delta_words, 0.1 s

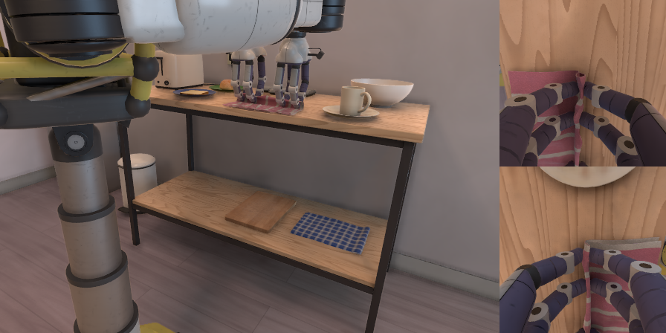R 173 211 1284, 4 99 10, -49 11 -87, 0, tips 30 -7 234, 29 18 234, -29 23 232, -29 -2 231. L 6 209 1378, 5 99 9, 49 -10 87, 0, tips 30 7 235, 29 -18 235, -29 -22 232, -29 3 232. Camera 1140, 1 36 93, 100 -3 0

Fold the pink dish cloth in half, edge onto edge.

R right 1 up 1 away 2t500509493i500480490m500485494r500508493 L right 1 away 1t500492493i500520489m500516493r500490492
